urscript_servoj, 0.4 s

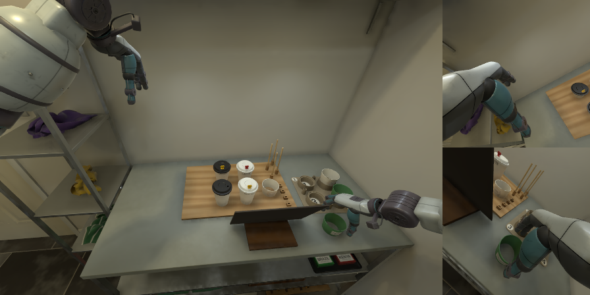R joints 73 91 -98 109 59 -20 25, 500 -547 72, 1 -1 -100, 98 21 0, 102, tips 21 -3 154, 34 119 155, 9 119 155. L joints 90 39 -47 100 56 -103 43, 743 196 562, 0 0 -100, -100 0 0, 119, tips 22 14 152, 30 -130 154, 6 -130 154. Torso joints 552. Base. Camera 138 -11 748, 81 -10 -58, -12 -99 0
servoj([1.2717, 1.5864, -1.7135, 1.8985, 1.0214, -0.3534, 0.4341]) # right
rq_move(37) # right
set_thumb([0.021, -0.003, 0.154]) # right
set_index([0.034, 0.119, 0.155]) # right
set_middle([0.009, 0.119, 0.155]) # right
servoj([1.5708, 0.6787, -0.8125, 1.7447, 0.9759, -1.7985, 0.7486]) # left
rq_move(0) # left
set_thumb([0.022, 0.014, 0.152]) # left
set_index([0.030, -0.130, 0.154]) # left
set_middle([0.006, -0.130, 0.154]) # left
set_torso([0.552])
set_base([0.000, 0.000, 0.0000])

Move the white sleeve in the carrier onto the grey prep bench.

servoj([1.3167, 1.5669, -1.6276, 1.8730, 0.9908, -0.5213, 0.6264]) # right
rq_move(34) # right
set_thumb([0.021, -0.004, 0.154]) # right
set_middle([0.009, 0.120, 0.155]) # right
servoj([1.5707, 0.6770, -0.8138, 1.7413, 0.9746, -1.7972, 0.7473]) # left
